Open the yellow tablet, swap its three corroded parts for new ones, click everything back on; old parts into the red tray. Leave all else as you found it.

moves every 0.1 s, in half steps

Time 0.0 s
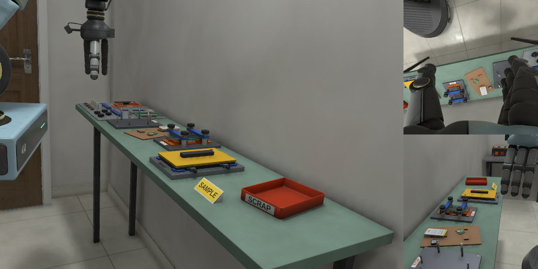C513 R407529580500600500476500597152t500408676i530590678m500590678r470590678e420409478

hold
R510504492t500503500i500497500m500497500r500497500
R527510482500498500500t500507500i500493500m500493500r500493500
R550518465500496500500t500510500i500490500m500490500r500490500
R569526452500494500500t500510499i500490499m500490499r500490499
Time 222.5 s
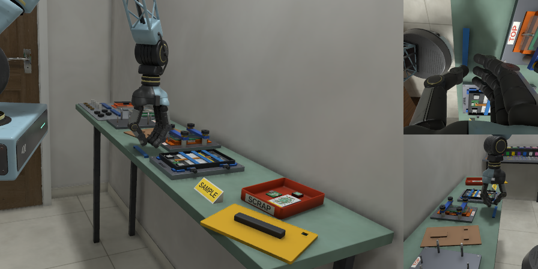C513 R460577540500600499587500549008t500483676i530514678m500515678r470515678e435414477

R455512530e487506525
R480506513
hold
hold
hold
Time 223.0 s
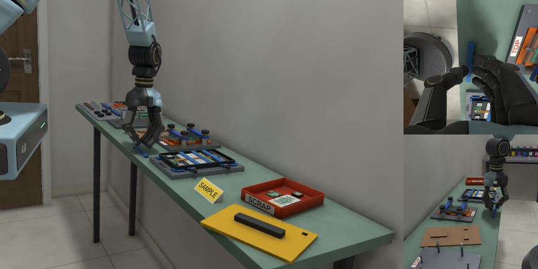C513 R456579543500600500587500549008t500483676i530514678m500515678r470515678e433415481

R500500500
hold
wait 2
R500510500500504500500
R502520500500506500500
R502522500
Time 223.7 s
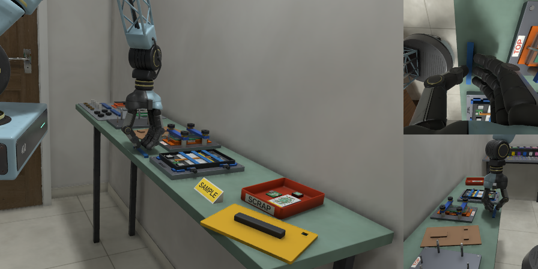C513 R456581543500600500589500546008t500483676i530514678m500515678r470515678e434416482

R500516500500502500500
hold
hold
hold
R500500498t500503500i500497500m500497500r500496500
Rt500504500i500495500m500496500r500495500
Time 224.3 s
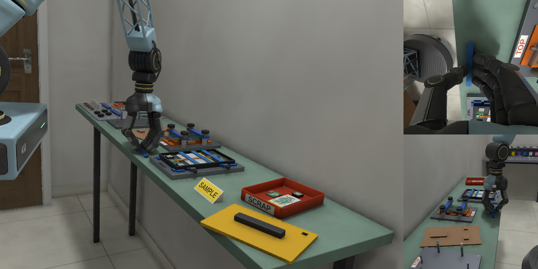C513 R456583543500600500589500546007t500484676i530514678m500514678r470514678e434417484

Rt500504500i500495500m500496500r500495500
Rt500504500i500495500m500496500r500495500
Rt500504500i500496500m500496500r500496500
Rt500505498i500497499m500498499r500497499
Rt500518491i500490495m500490496r500490495
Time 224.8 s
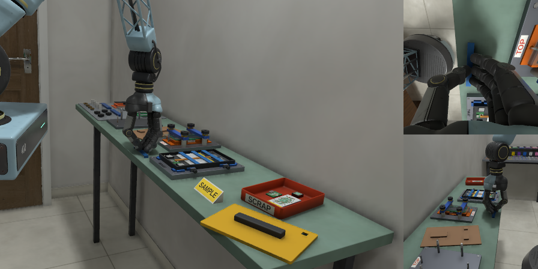C513 R456583543500600500589500546000t500490675i530507678m500510678r470506678e434417484

Rt500529483i500484492m500483492r500484492
R500498500t500531481i500483492m500481492r500483492
Rm500482492
R500494500
R500488500
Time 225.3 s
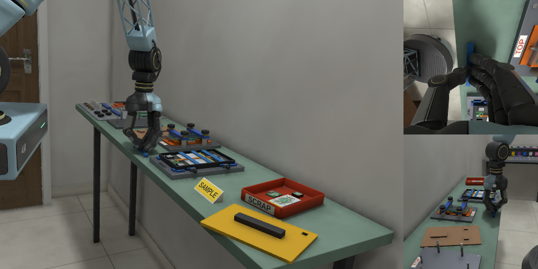C513 R456582543500600500589500546000t500491675i530506678m500508678r470506678e434417483

R500484500r500483491
R500482500
R502486500
hold
hold
hold
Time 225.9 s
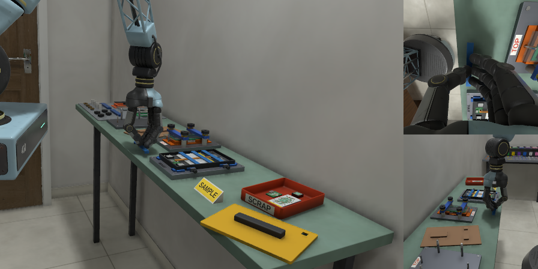C513 R456579543500600500589500546000t500491675i530506678m500508678r470506678e433415481

R508490488
R519482475
R538472459498498498500
R552468446
R562472435498498498500
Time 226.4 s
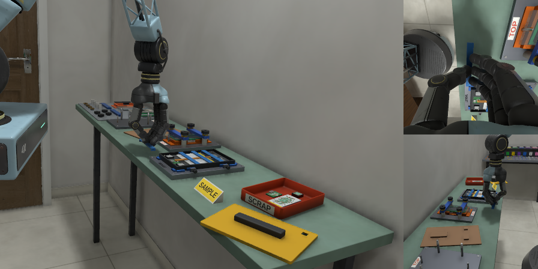C513 R462575537501600499588500547000t500491675i530506678m500508678r470506678e433412474

R564484427
R566494426496498499500
R566496428
R565496431498498498500
R561500433498498498500
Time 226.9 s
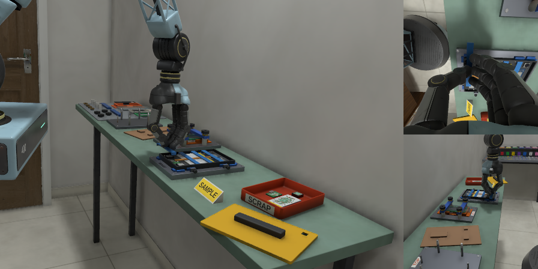C513 R481571516501600498588500548000t500491675i530506678m500508678r470506678e438409463

R545508451
R525518472
R510514488
hold
hold
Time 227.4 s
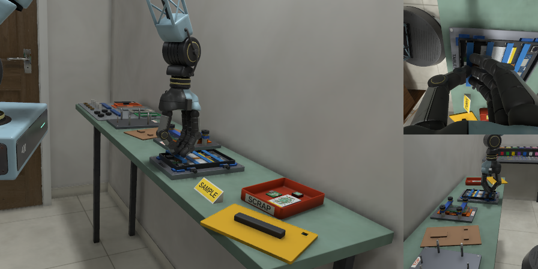C513 R487574509502600497587500549000t500491675i530506678m500508678r470506678e442410461

hold
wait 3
R500504500
R498506500
R498508502
R497506503
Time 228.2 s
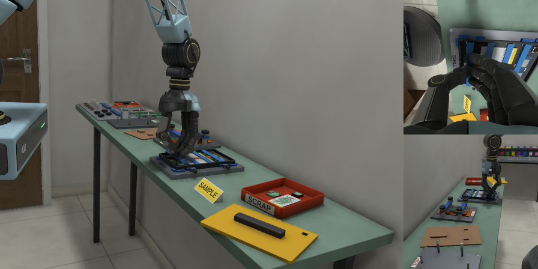C513 R487575509502600497587500549000t500491675i530506678m500508678r470506678e442411462

R498506502
R500504500502498502500
R502506498505498503500
R501508496507500503500
R501514496
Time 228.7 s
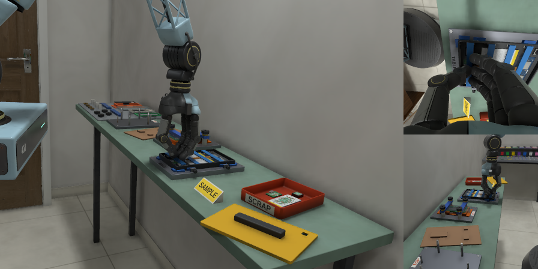C513 R487577509500600499587500549000t500491675i530506677m500508678r470506678e444412461

R500518500
R500518500
hold
hold
R500506500
R500498500
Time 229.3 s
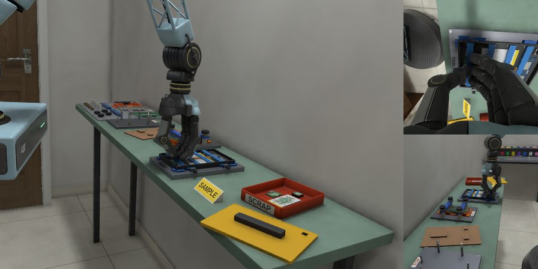C513 R487577509500600500587500549000t500491675i530506677m500508678r470506677e445412460

R500496500
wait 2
R500498500t500528483i500485492m500485492r500485492
R502496498t500517491i500493496m500491496r500493496
R505486493t500499499i500504500m500502500r500504500
R512474481500498500500t500490501i500512501m500509501r500512501
R528476451500494502500t500486501i500517501m500511500r500517501
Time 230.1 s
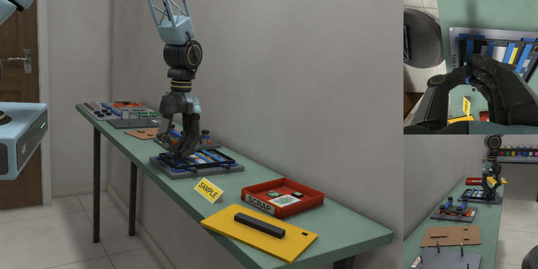C513 R487576508500600500587500549000t500490674i530507677m500511678r470507677e444410458

R543492423498490502500t500485501i500516501m500513500r500516501
R553500406498488502500t500486501i500513500m500512500r500513500
R553500404498488500500t500488500i500510500m500511500r500510500
R552500403498488500500t500492500
R555500404498488500500
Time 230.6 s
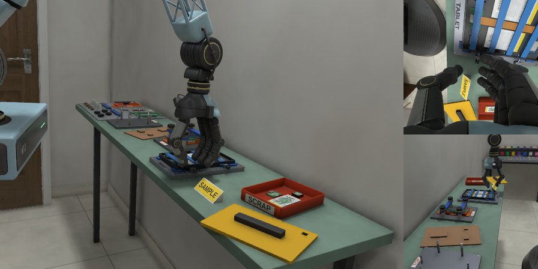C513 R500573484499600499581501558036t500469676i530529678m500529678r470529678e448410445

R555500404498488500500
R554502402498488500500e524508442
R554504402498488500500e524510442
R554504402498488502500
R553502404498488500500
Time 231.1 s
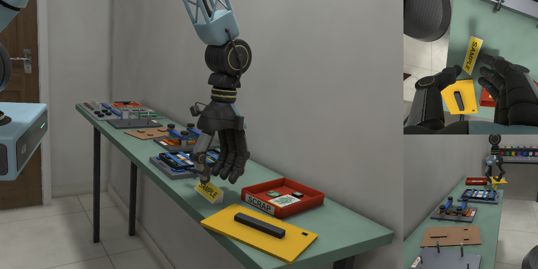C513 R513574461498600498575502566039t500467676i530530678m500530678r470530678e454412429

R553502404498488500500
R555504404498488500500
R555506404498488500500
R553508406498488500500
R548510410498488500500
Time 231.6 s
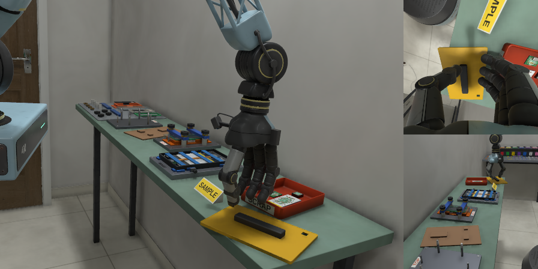C513 R529575433497600497566504575039t500467676i530530678m500530678r470530678e460417416

R538514430498490500500
R527514453
R513508477500498498500
hold
hold
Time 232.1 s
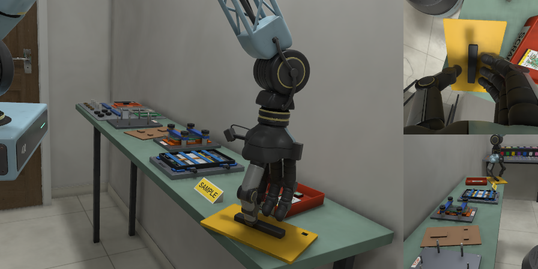C513 R535578421497600497562504578039t500467676i530530678m500530678r470530678e464420409

R500500502
hold
hold
hold
R502510502
R503522503500498500500
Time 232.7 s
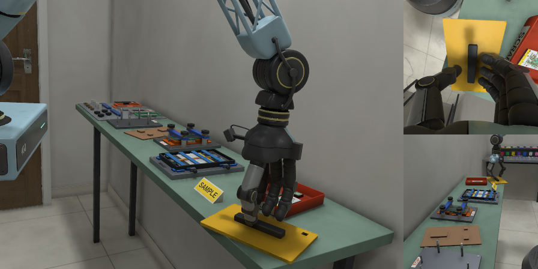C513 R535578421497600497562504578039t500467676i530530678m500530678r470530678e465420410

R503524503
R500518502
R500510500
hold
hold
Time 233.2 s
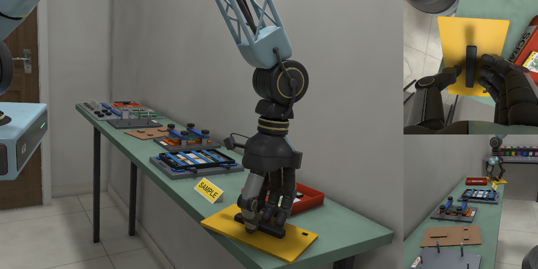C513 R535582422497600497561504579039t500467676i530530678m500530678r470530678e467423410

Rt500503500i500497500m500497500r500497500
Rt500505500i500496500m500496500r500496500
Ri500496500m500496500r500496500
Rt500505500i500496500m500496500r500496500
Rt500505500i500496500m500496500r500496500
Rt500500501i500496500m500496500r500496500
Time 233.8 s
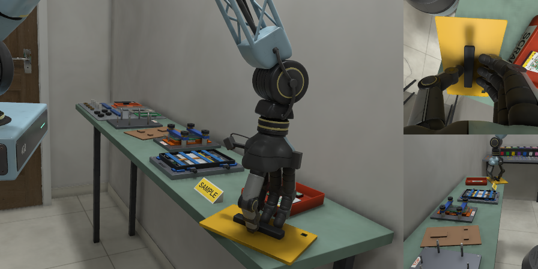C513 R535582422497600497561504579029t500472676i530525678m500525678r470525678e467423410

Rt500499500i500496500m500496500r500496500
Ri500496500m500496500r500496500
Ri500496500m500496500r500496500
Ri500496500m500496500r500496500
Ri500496500m500496500r500496500
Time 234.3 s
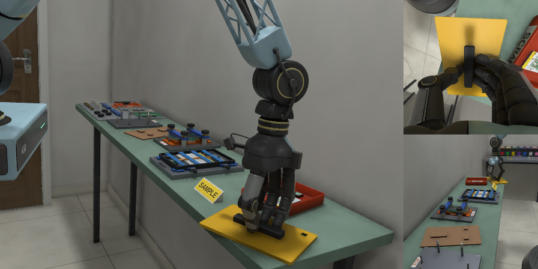C513 R535582422497600497561504579024t500472676i530519678m500520678r470519678e467423410

Ri500496500m500496500r500496500
Ri500496500m500496500r500496500
Ri500496500m500496500r500496500
Ri500496500m500496500r500495500
Ri500501500m500499500r500501500
Rt500512496i500496498m500496498r500496498
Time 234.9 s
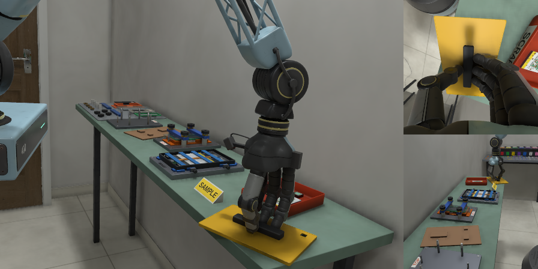C513 R535582422497600497561504579019t500471676i530514678m500514678r470513678e467423410

Rt500524491i500490496m500491496r500490496
Rt500531487i500485494m500485494r500485494
R500500500m500485494
Ri500484493r500484493
hold
R500496500
R500488500
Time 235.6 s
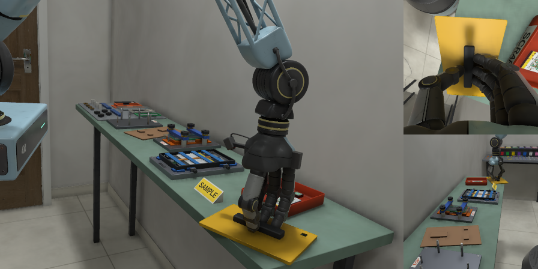C513 R535582422497600497561504579015t500474675i530513677m500513678r470513678e467423410

R500480500
R500474500
R500478500
R500488500
hold
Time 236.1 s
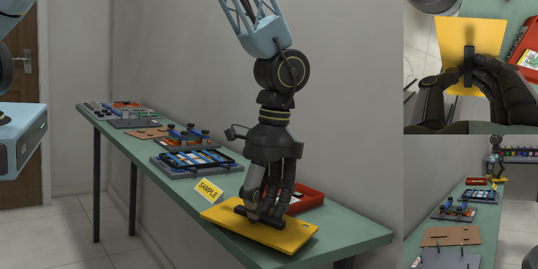C513 R535578422497600497561504579015t500474675i530513677m500513678r470513678e464420410

hold
R500482500
R499462504
R494454518500494500500
R487460536500486500500
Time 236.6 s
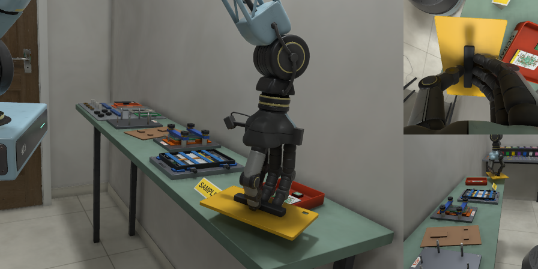C513 R535570424498600497559504581015t500474675i530513677m500513678r470513678e460417411

R481474562500478500500
R473490582500470500500
R469500593500464500500
R468500597500464502500
R467500599500464502500
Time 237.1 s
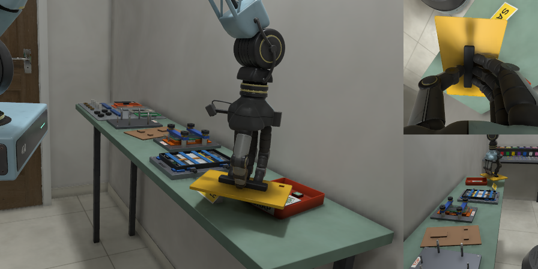C513 R528568444498600496536504593015t500474675i530513677m500513678r470513678e457414418

R469500601500462500500
R470500595500464500500
R471500590500466500500e503502524
R470500588502466500500
R469500591502466502500
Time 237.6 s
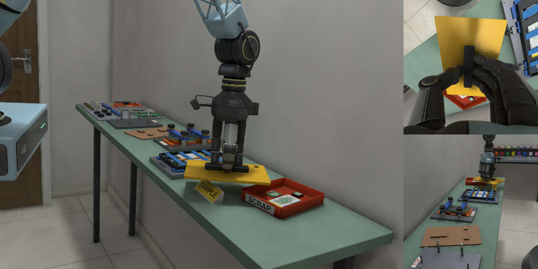C513 R520568472500600496500504600015t500474675i530513677m500513678r470513678e458414427

R468500595502466502500
R468502599500464500500m500484493
R468500599500462500500
R467500599502462500500
R468502595502462500500
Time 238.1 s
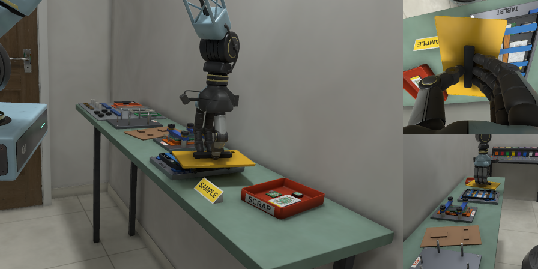C513 R512569495501600496470504595015t500474675i530513677m500513678r470513678e460417437

R470506588502464500500
R479514570500474500500
R485522544500486500500
R495516522502494502500
hold
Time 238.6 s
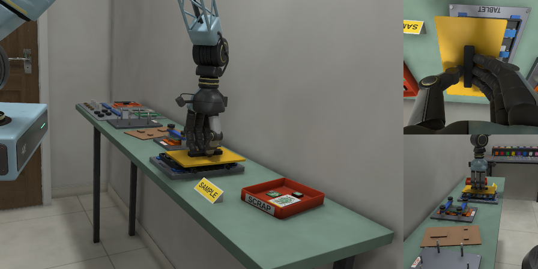C513 R507572512501600497451503587015t500474675i530513677m500513678r470513678e464421445

R500498498
hold
hold
hold
hold
hold
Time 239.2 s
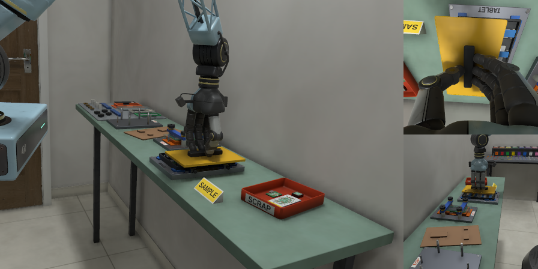C513 R507572511501600497451503587015t500474675i530513677m500513678r470513678e464421444

R490502512498500498500
R479504525
R472504533
R474506530
R484510520
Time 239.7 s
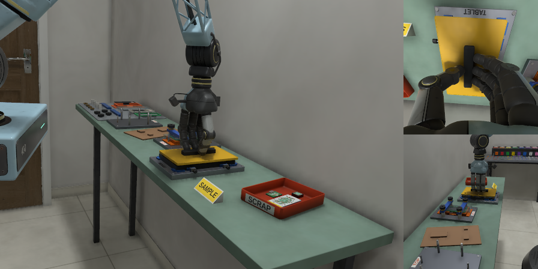C513 R502573517502600496451504587015t500474675i530513677m500513678r470513678e463421449

R493512508
hold
R500502498
hold
hold
hold
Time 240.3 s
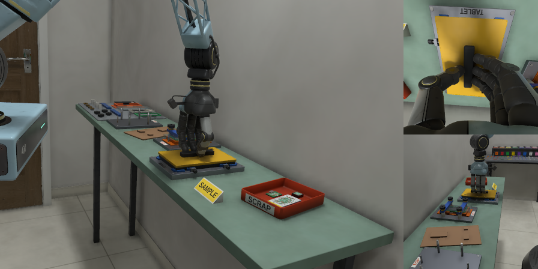C513 R501575518502600496451504587015t500474675i530513677m500513677r470513677e464422451

R502508498t500532485i500482492m500482492r500482492
R502518498t500533485
R502526498
R502532498t500534484
R502534498
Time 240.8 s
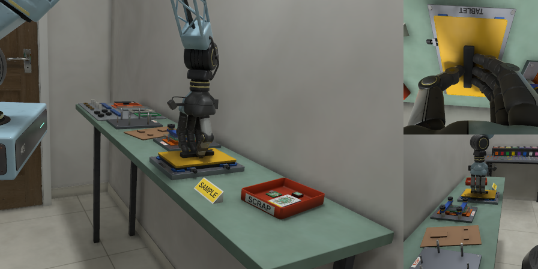C513 R501576519502600497451504587015t500474675i530513677m500513677r470513677e465423451

R501530496
R501522496
R501512496
R501502496
R502492498
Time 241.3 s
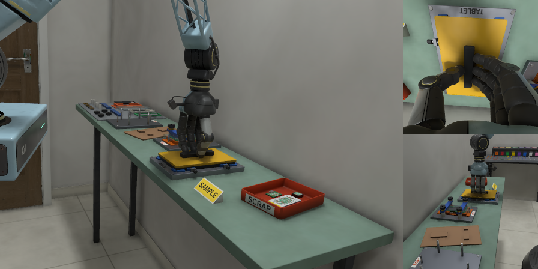C513 R501576519502600496451504587015t500474675i530513677m500513677r470513677e464422451

R502492498
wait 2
R502496498t500517493i500490496m500490496r500490496
R502498498t500499500i500499500m500499500r500499500
Ri500501500m500501500r500501500
R502496498
R502486498t500500499i500500499m500500499r500500499
